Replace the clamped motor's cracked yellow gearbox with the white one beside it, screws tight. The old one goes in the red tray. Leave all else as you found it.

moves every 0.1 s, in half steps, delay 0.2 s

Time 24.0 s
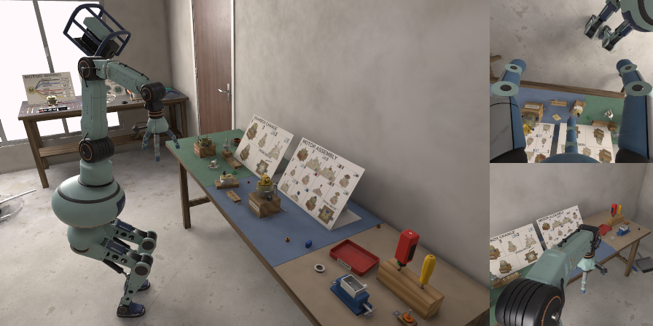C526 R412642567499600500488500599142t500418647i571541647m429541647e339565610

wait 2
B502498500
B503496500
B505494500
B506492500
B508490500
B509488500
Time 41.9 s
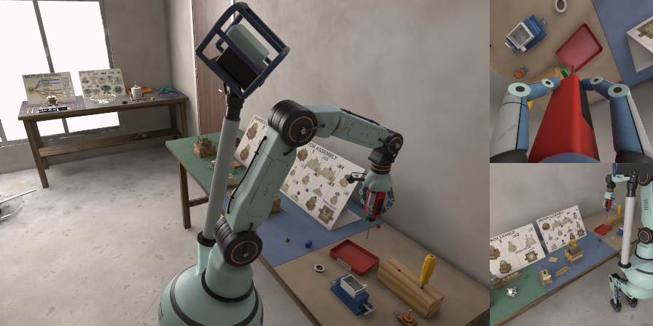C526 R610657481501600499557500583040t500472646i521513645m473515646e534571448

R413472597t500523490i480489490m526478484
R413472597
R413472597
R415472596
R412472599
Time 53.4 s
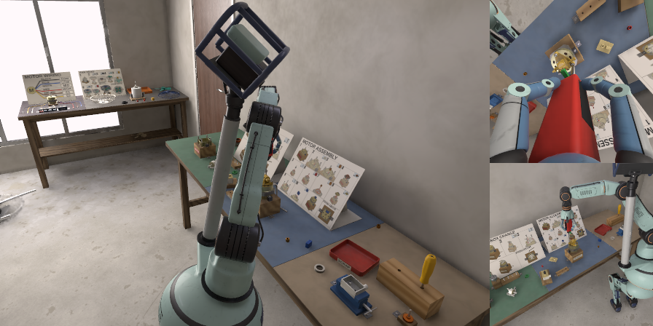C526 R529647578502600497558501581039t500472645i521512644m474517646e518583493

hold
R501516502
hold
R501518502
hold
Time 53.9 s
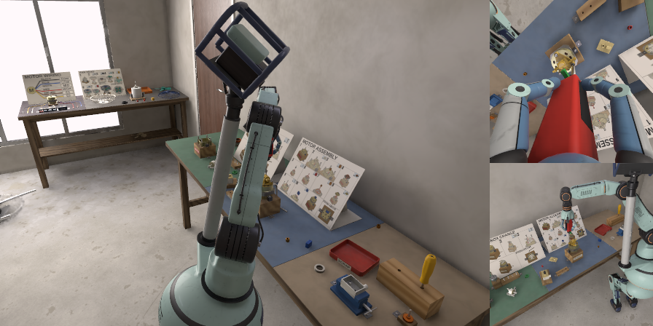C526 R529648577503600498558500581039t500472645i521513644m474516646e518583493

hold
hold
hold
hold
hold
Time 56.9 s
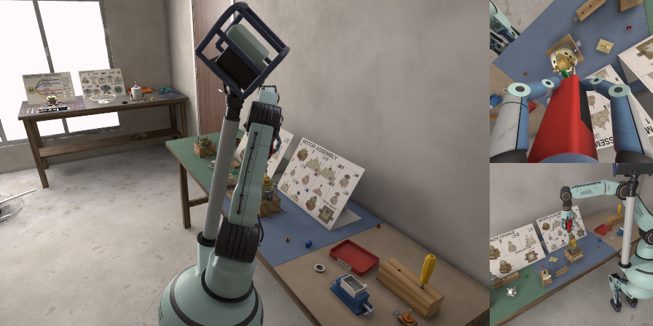C526 R529647577503600498558500581039t500472645i520512644m474516646e518583493

hold
hold
R501520502
hold
hold
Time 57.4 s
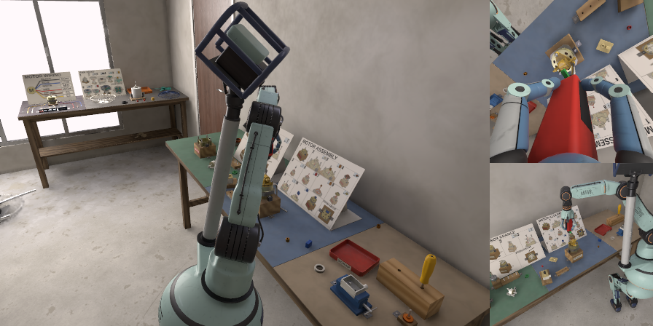C526 R529647577503600498558500581039t500472645i520512644m474516646e518583493

hold
hold
R499512503498502501500
R499504503498504501500
R501492502
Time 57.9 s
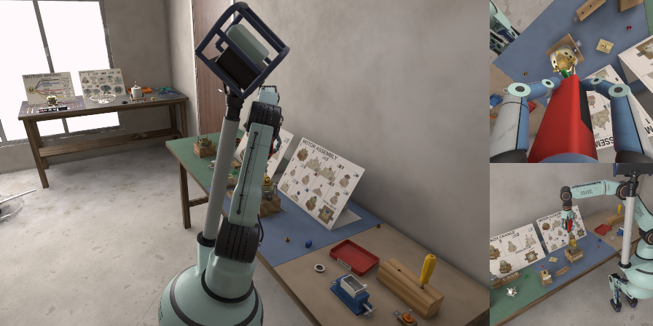C526 R529647577503600498558500581039t500472645i520513644m474516646e518583493

R499478498
R489464485
R478460468499500498500
R471474458
R471490458
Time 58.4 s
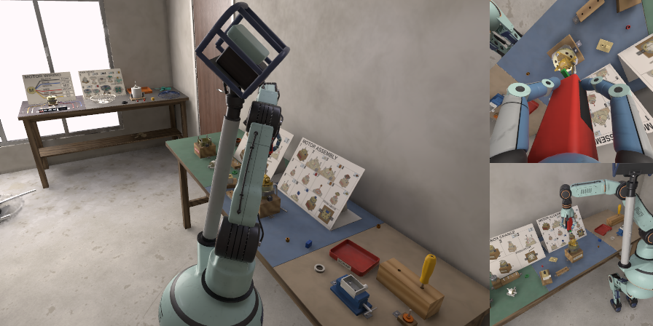C526 R528643576502600497560501580039t500472646i521512644m474517646e518582492

R478504468498500501500
R487510482
R495510494
R498508496
R499504498
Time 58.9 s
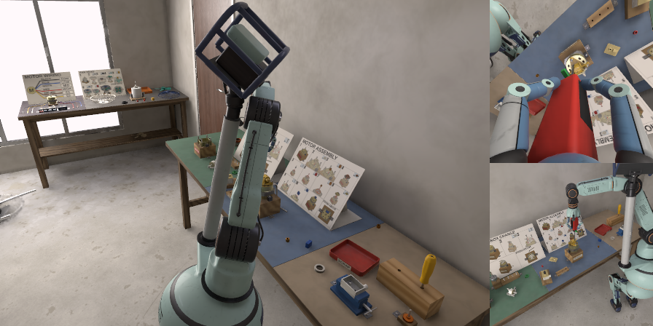C526 R522641568503600496560501580039t500472646i521512644m474517646e516577483

hold
hold
hold
hold
R497506499
R493514499
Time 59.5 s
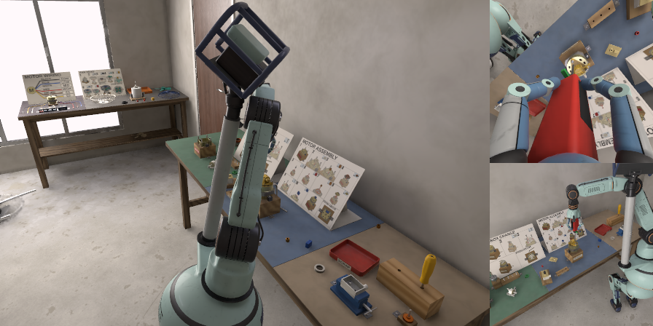C526 R521642567503600496560502580039t500472646i521512644m474517646e516577483

R495516498499500498500
R498514496
R499510498
R502508499
hold
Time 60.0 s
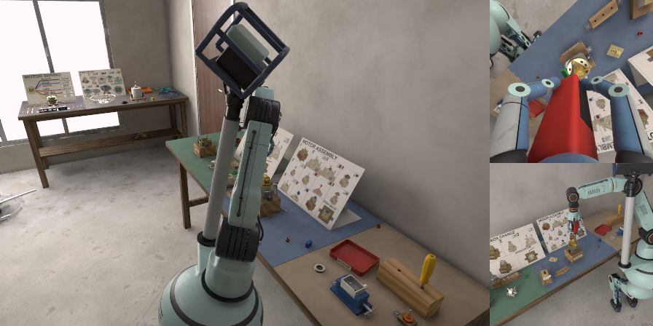C526 R521646567503600495560502580039t500472646i521512644m474517646e516576483

hold
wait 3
R500502500
R500506500m527481485
R500512500
R502514499
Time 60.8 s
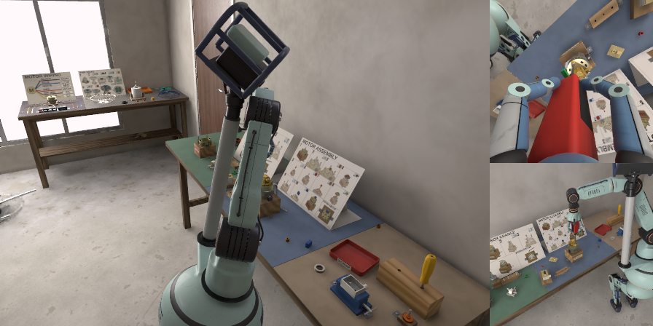C526 R521647567503600496560502580039t500472646i521512644m474517646e516577483

R502514499
hold
R501516502
hold
Ri478487488m528483485
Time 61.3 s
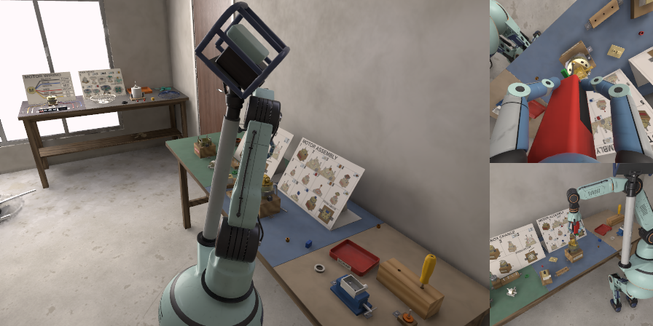C526 R521648566503600496560501580039t500472646i520512644m473516646e516576483

R499518503
hold
hold
hold
R501518502
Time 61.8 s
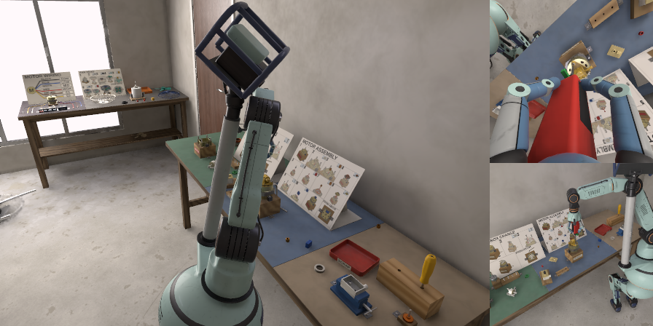C526 R521648566503600496560501580039t500472645i520512644m474516646e516577483

hold
hold
hold
hold
R499518503
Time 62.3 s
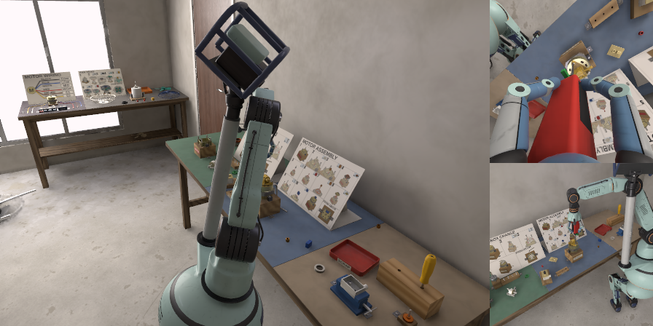C526 R521647566503600496560501580039t500472645i520512644m474516646e516577483

hold
R501518502
hold
hold
R499518503
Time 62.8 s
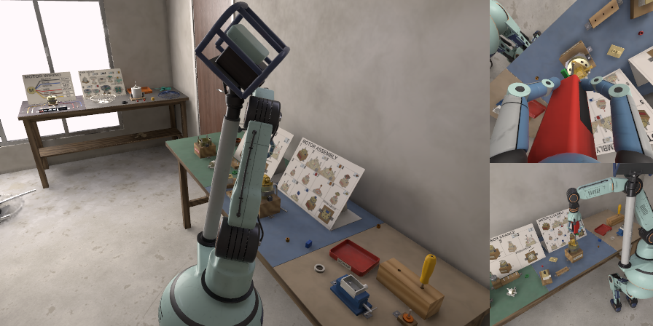C526 R521647566503600496560501580039t500472645i520512644m474516646e516577483

hold
R501518502
hold
R501518502
hold
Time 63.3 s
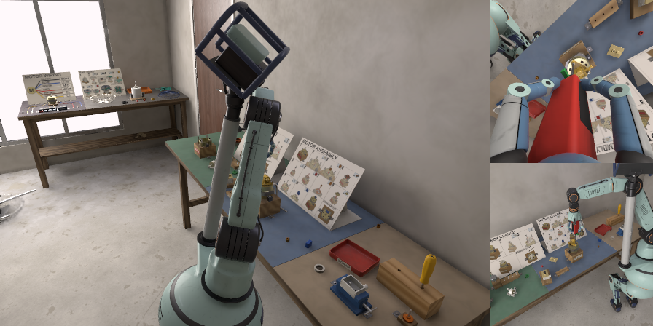C526 R521647566503600496560501580039t500472645i520512644m474516646e516577483

hold
hold
R499516503
hold
R501518502
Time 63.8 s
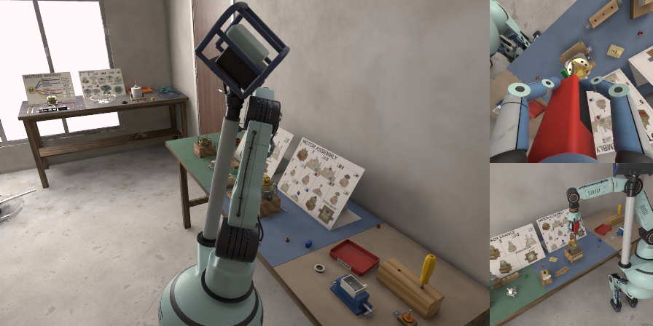C526 R521647566503600496560501580039t500472645i520512644m474516646e516576483

hold
hold
hold
hold
hold
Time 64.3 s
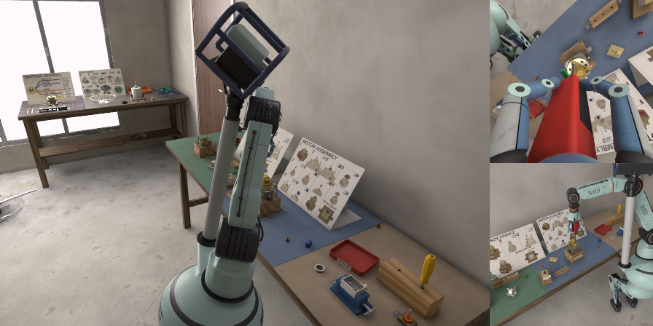C526 R521647567503600496560501580039t500472645i520512644m474516646e516576483

hold
hold
hold
hold
hold
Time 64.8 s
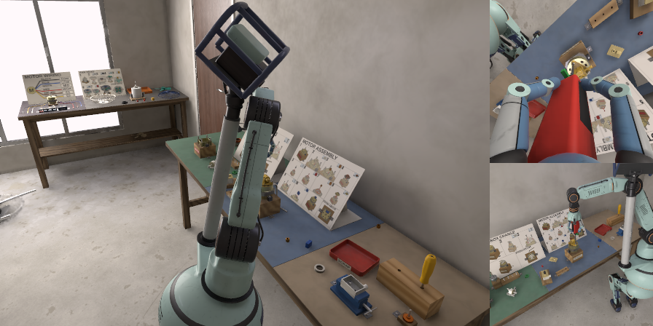C526 R521647566503600496560501580039t500472645i520512644m474516646e516576483

hold
hold
hold
hold
hold
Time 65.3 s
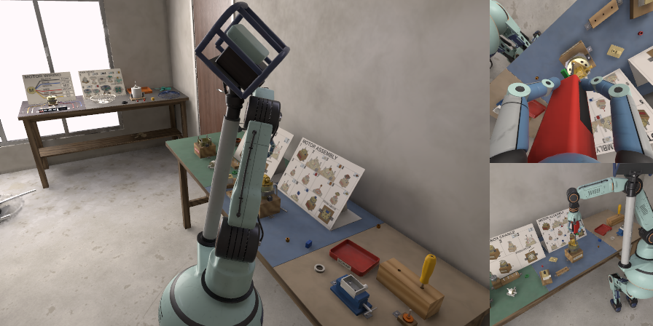C526 R521647566503600496560501580039t500472645i520512644m474516646e516576483

hold
hold
hold
hold
hold
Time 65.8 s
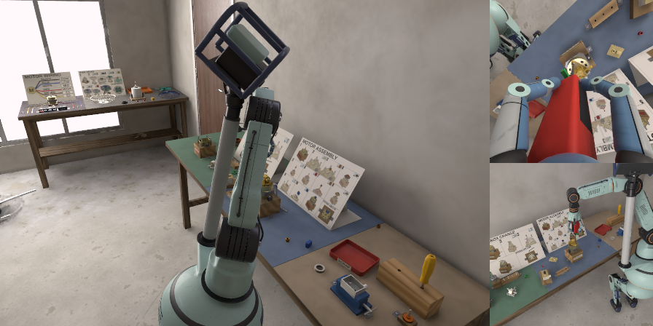C526 R521647566503600496560501580039t500472645i520512644m474516646e516576483

hold
hold
hold
hold
hold
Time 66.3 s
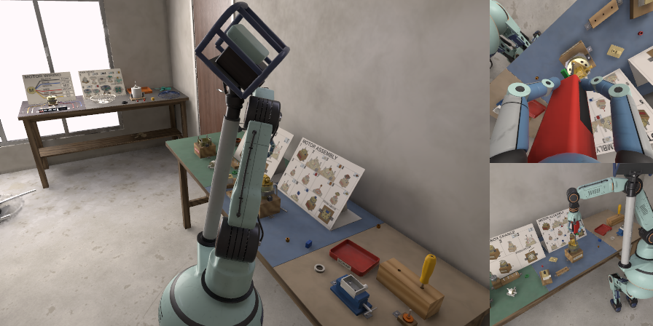C526 R521647566503600496560501580039t500472645i520512644m474516646e516576483

hold
hold
hold
hold
hold
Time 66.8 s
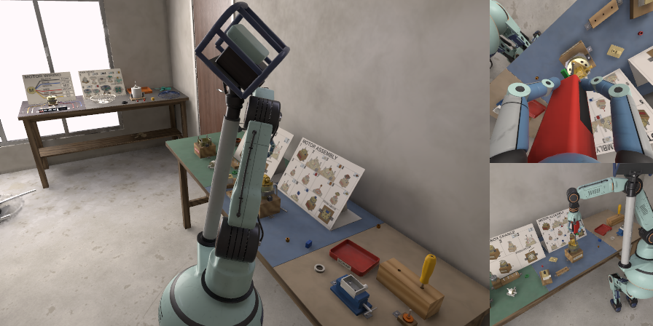C526 R521647566503600496560501580039t500472645i520512644m474516646e516576483

hold
hold
hold
hold
hold
